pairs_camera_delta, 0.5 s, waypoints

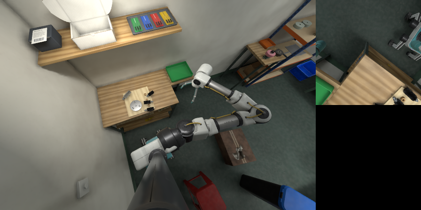R 300 -111 948, 0 36 93, -89 43 -16, 175, tips 0 -96 200, 83 48 200, -83 48 200. Base. Camera 1982, 0 -36 -93

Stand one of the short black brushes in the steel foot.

position x=+7 y=-4 z=+7 rotation rx=-0.4 ry=-0.3 rz=+0.2 | base forward=+52 left=-93 turn_left=+9.9
